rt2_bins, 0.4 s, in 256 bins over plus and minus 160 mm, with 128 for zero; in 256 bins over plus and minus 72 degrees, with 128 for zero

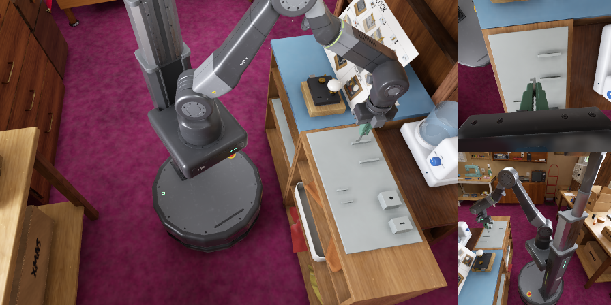R 410 405 155, 0 -1 -100, 43 90 -1, 4. Base. Camera 714 -268 1044, -46 26 -85, 55 84 -4

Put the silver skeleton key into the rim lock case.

0 55 145 127 128 128 127 255 128 128 128
